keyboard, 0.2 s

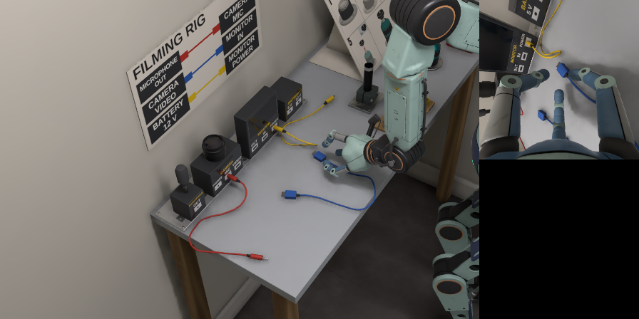R 119 1262 1188, -58 58 58, 41 82 -41, 37, tips 0 -26 147, 23 13 147, -23 13 147. Base. Camera 1309, -7 73 68, 100 9 0

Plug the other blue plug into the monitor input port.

> a14 f14 w14
